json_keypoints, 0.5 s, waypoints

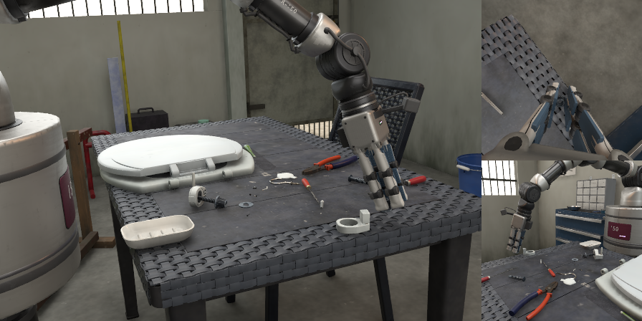R 698 -200 53, 23 -25 -94, -76 -65 -1, 19. Camera 175 -869 356, 33 90 -27, 93 -36 -5
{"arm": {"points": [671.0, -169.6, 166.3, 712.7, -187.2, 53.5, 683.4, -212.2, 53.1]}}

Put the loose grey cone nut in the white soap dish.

{"arm": {"points": [585.4, -147.4, 258.4, 617.0, -168.8, 143.7, 588.1, -173.7, 140.4]}}
